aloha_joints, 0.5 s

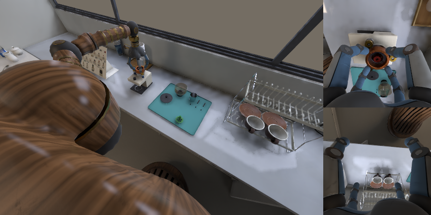R joints 102 97 -62 134 115 -104 -15, 365 -468 1303, 0 0 -100, 61 79 0, 195, tips 0 -110 179, 109 0 179, 0 109 179, -109 0 179. L joints 75 90 -93 81 90 -88 -124, 650 667 1087, -1 0 -100, 63 77 0, 75, tips 0 47 179, 46 0 179, -1 -47 179, -48 1 179. Torso joints 415. Base. Camera 94 42 1649, 47 33 -82, 57 -82 0
[1.315, 1.568, -1.616, 1.408, 1.576, -1.528, -2.165, 0.38, 0.000, 0.047, 0.179, 0.046, 0.000, 0.179, -0.001, -0.047, 0.179, -0.048, 0.001, 0.179, 1.783, 1.702, -1.086, 2.347, 2.015, -1.811, -0.267, 1.00, 0.000, -0.110, 0.179, 0.109, 0.000, 0.179, 0.000, 0.109, 0.179, -0.109, 0.000, 0.179, 0.415, 0.000, 0.000, 0.000]

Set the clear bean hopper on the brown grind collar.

[1.279, 1.616, -1.572, 1.476, 1.617, -1.576, -2.062, 0.51, 0.000, 0.061, 0.179, 0.062, 0.000, 0.179, 0.000, -0.062, 0.179, -0.063, 0.000, 0.178, 1.782, 1.704, -1.083, 2.344, 2.018, -1.812, -0.268, 1.00, 0.000, -0.110, 0.179, 0.109, 0.000, 0.179, 0.000, 0.109, 0.179, -0.109, 0.000, 0.179, 0.414, 0.000, 0.000, 0.000]
